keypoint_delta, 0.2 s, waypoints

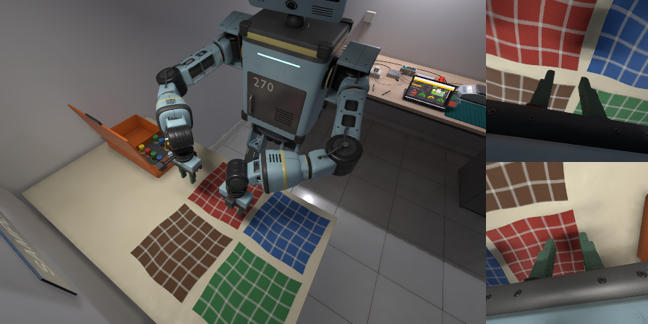R -171 678 521, -1 100 1, -84 -2 54, 36. L 12 729 419, 0 100 0, 84 0 -55, 38. Base. Camera 831, 4 74 67, 100 -6 0

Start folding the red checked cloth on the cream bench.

R504543498500500499500500499 L497519497500500500500500500 B500500500
